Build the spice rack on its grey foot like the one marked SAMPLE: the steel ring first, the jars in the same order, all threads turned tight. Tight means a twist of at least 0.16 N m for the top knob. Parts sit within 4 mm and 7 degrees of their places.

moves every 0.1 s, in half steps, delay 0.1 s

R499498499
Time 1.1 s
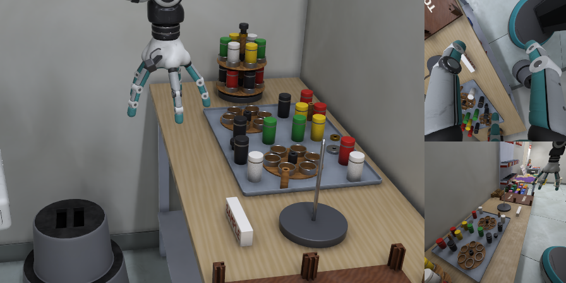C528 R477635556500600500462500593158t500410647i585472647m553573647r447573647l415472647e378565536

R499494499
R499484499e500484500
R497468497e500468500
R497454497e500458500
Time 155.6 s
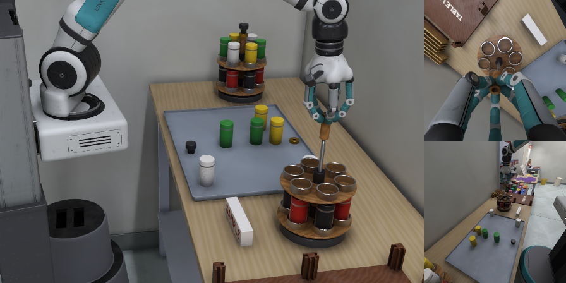C528 R569642558509600497493504600017t500484646i515495645m510513645r490513645l485495645e467547570

R497510500
R499510499
R499506499
hold
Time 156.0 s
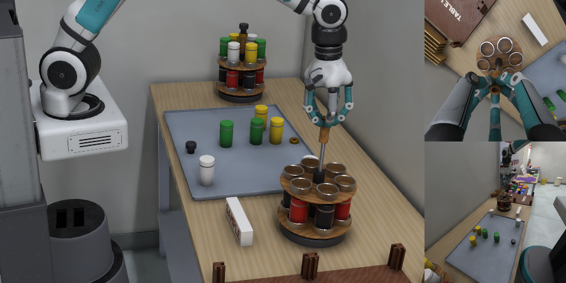C528 R568644558508600497493504600017t500484646i515495645m510513645r490513645l485495645e467548570

hold
hold
R499514499
R499530499
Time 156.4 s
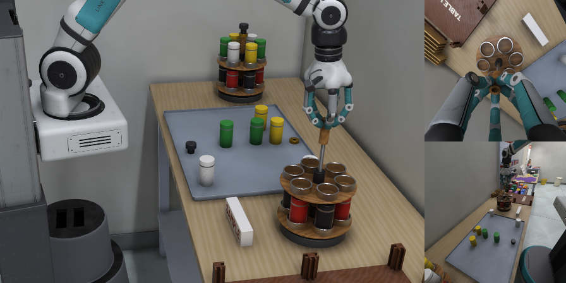C528 R568645558509600497493504600017t500484646i515495645m510513645r490513645l485495645e468548570

R497546500
R497554500
R497558500
R499552499
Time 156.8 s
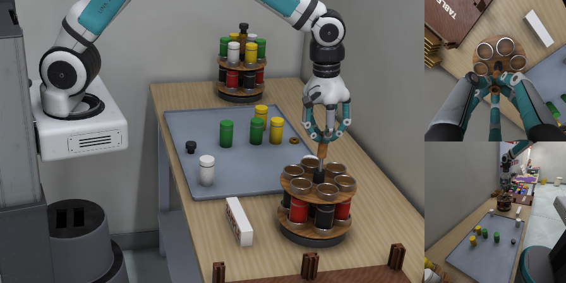C528 R568655558508600497493504600017t500484646i515495645m510513645r490513645l485495645e470550569

R497538500
R497524500t500507496i490503494m494493495r507491494l506502497
R497510500t500502499i496501498m498498499r503497498l502501499
R499502499t500499500i501500500m500501500r500501500l499500500
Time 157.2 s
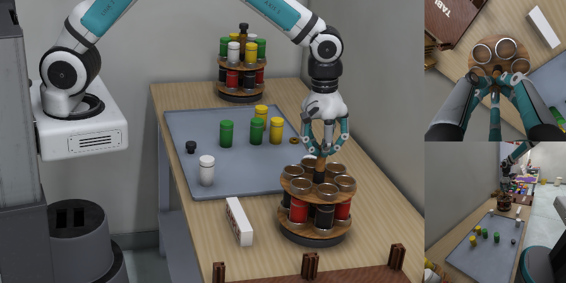C528 R568663558508600497493504600017t500484646i516495645m510513645r490514645l485495645e474552569

hold
Rt500499500m501501500r500501500l499500500
Ri501500500r499500500l499500500
Rt500497500i503499500m502502500r498502500l497499500
hold
Rt500497500
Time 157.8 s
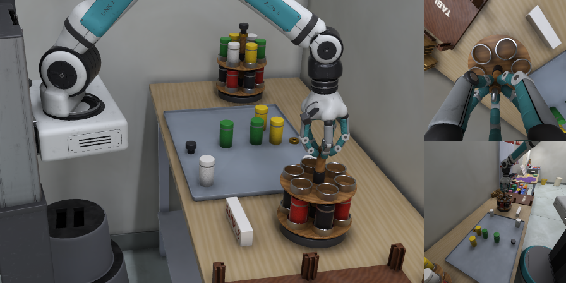C528 R568663558509600497493504600022t500482646i518494646m512515646r489515646l482494646e474552569

Rt500497500i502499500m501501500r499502500l498499500
Ri502499501m501502501l498499501
Rr499502501
Rt500499501l498500501
hold
Rl499500500
R497494500
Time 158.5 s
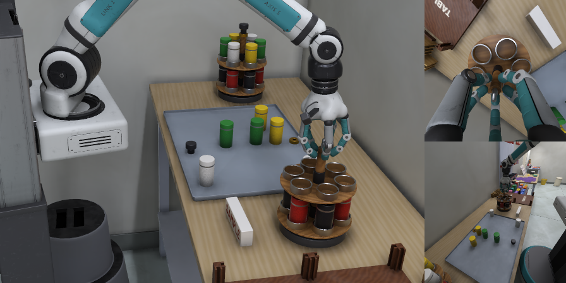C528 R569663558509600497493504600030t500477647i522493647m513518646r486519647l478493647e474552569

R497478500
R497456500
R499428501
R496414510
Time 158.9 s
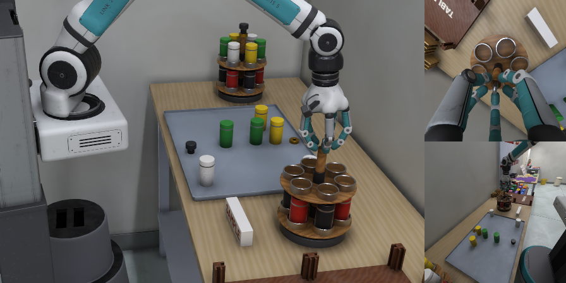C528 R568657558509600497493504600030t500477647i522493647m513518646r486519647l478493647e472551569

R490438544500502500500
R483478579500504503500t500499500i502500500m501502500r499501500l499500500
R479512597500504503500t500495500i505499500m503504500r497504500l495498500
R481526599501504501500t500492500i508498500m505507500r495507500l492497500
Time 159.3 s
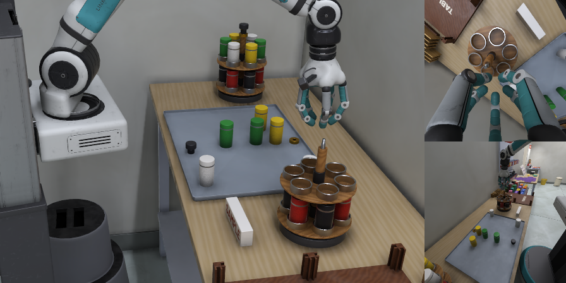C528 R566648570508600497495504600031t500476647i522493647m514519647r486519647l478493646e467547573

R478532596501504501500t500490500i509497500m506508500r494508500l491497500
R478532596501504501500
R478534599501504501500
R478534599503504503500
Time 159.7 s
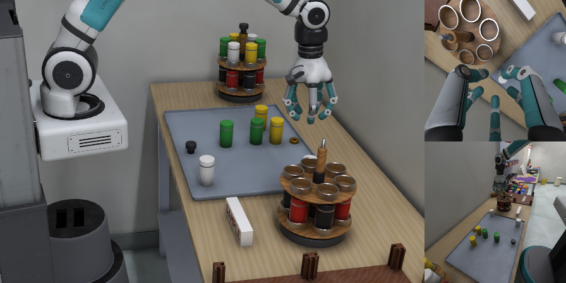C528 R563655591507600497498503600050t500466647i531490647m519527646r481527647l469490646e467547580

R479534597503504503500
R479532597501504501500
R479532597501504501500
R479532597501504501500
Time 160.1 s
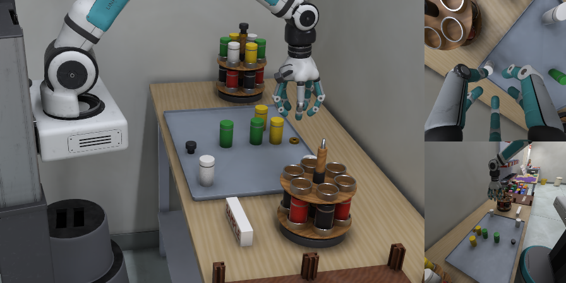C528 R559662612505600497501503600052t500466647i532490647m520528647r480528647l468490647e469550588

R479532597501504501500
R479532597501504501500
R479532597503506503500
R481532596
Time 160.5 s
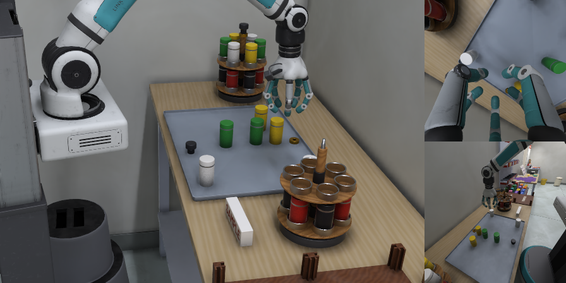C528 R555669633504600497504503600052t500466647i532490647m520528647r480528647l468490647e472554597

R481532596501504501500
R481532596501504501500
R479532597503504503500
R478532596504504501500
